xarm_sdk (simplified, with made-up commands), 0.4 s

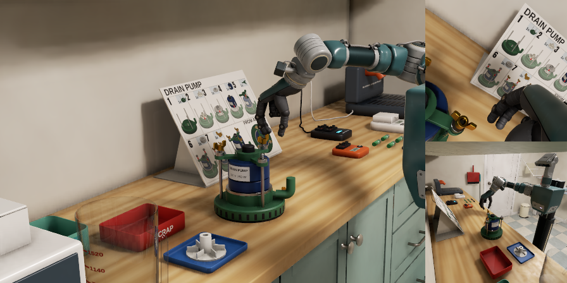R 539 -125 178, 0 0 -100, 100 -7 0, 29, tips 15 25 125, 24 68 125, 7 68 126, -10 40 65, -22 40 58. Camera -275 1090 523, 62 -74 -25, -77 -63 -3
arm.set_servo_cartesian([539.5, -124.9, 178.4, -179.9, -0.1, 86.2])
arm.set_gripper_position(252)
arm.move_thumb(14.8, 24.8, 124.6)
arm.move_index(24.1, 68.4, 125.2)
arm.move_middle(6.6, 68.2, 125.5)
arm.move_ring(-10.0, 39.8, 65.2)
arm.move_little(-22.2, 40.5, 57.8)

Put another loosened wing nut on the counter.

arm.set_servo_cartesian([573.0, -28.3, 199.0, -179.8, 0.2, 83.7])
arm.set_gripper_position(251)
arm.move_thumb(15.2, 24.4, 124.6)
arm.move_index(24.2, 67.8, 125.2)
arm.move_ring(-10.1, 40.0, 64.8)
arm.move_little(-21.2, 39.5, 59.3)
